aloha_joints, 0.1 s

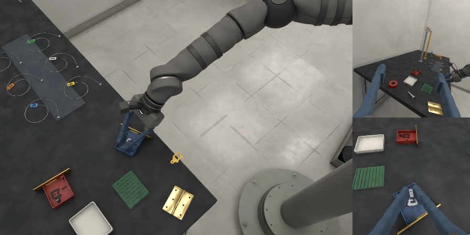R joints 80 9 -110 48 -86 32 -23, 779 5 27, 48 43 -76, 75 -66 10, 8. L joints 36 99 -67 137 118 42 119, 506 362 273, 97 -24 -7, -24 -97 -1, 124. Camera 582 325 799, 6 -48 -87, -99 -12 0
[0.635, 1.724, -1.178, 2.393, 2.068, 0.734, 2.071, 1.00, 1.396, 0.163, -1.921, 0.834, -1.508, 0.551, -0.400, 0.07]

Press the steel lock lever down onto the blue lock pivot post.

[0.635, 1.723, -1.177, 2.393, 2.069, 0.734, 2.070, 1.00, 1.395, 0.158, -1.949, 0.845, -1.545, 0.513, -0.341, 0.07]
